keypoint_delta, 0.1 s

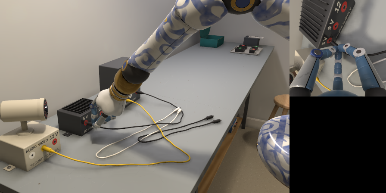R -151 402 806, -52 78 34, 66 62 -43, 0, tips 0 -4 145, 8 3 146, -6 5 146. Base. Camera 455, 0 36 93, 100 -1 0

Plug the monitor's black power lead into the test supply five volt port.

R496499502484485510516516489t500519487i473487478m525485479 B500500500
